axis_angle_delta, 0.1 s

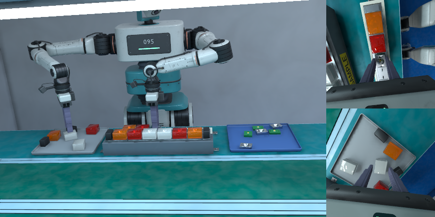R 357 -368 59, 0 0 -100, -91 -41 0, 56. L 349 21 40, 1 0 -100, -100 5 -1, 33. Base. Camera 1877 176 659, -94 -7 -33, -5 100 -7

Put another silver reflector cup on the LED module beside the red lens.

right position: 0.0 0.0 0.0
left position: 0.1 0.0 -0.1; gripper: 4.8
base: 0.0 0.0 0.0
